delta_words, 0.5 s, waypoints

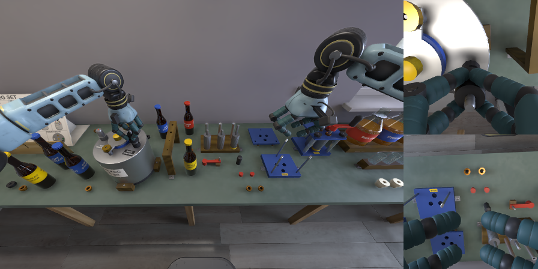R 259 299 305, -1 100 0, -100 -1 2, 16, tips 18 -16 109, 19 17 109, -19 16 109, -19 -16 109. L -273 391 394, -2 100 -1, 100 2 -9, 0, tips 19 6 127, 19 -9 130, -19 -12 130, -19 11 129. Base. Head 0 45. Camera 1371, 0 71 71, 100 0 0

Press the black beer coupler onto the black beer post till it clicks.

R left 2 down 1 away 3 tipaway 0 open 1t500500500i500500500m500500500r500500499 L left 2 down 2 away 3 tipaway 0t499497500i500511495m500511495r500490496 B500500500
